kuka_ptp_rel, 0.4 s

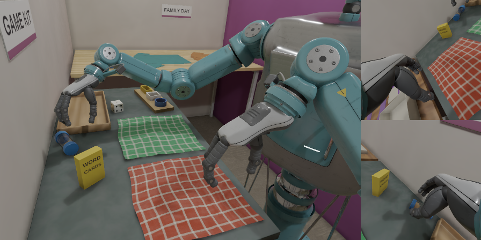R joints 49 33 6 74 56 -77 -12, 639 -392 101, 13 35 -93, 98 10 18, 51, tips 15 14 124, 21 80 126, 4 80 125. L joints 65 14 -48 123 31 -114 49, 475 45 158, 1 2 -100, -97 26 0, 70, tips 15 -5 125, 21 -89 126, 4 -89 125. Torso joints 237. Base. Camera 749 239 425, -54 -71 -46, -82 58 7

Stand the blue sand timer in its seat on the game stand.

R: PTP_REL {A1 6.30, A2 -0.40, A3 2.56, A4 -20.11, A5 7.89, A6 3.62, A7 -16.10}
R: GRIP(51.9)
R: SET_middle({middle_x 0.0, middle_y 1.2, middle_z 0.0})
L: PTP_REL {A1 -0.01, A2 0.01, A3 0.01, A4 0.06, A5 0.01, A6 -0.03, A7 0.02}
L: GRIP(69.8)
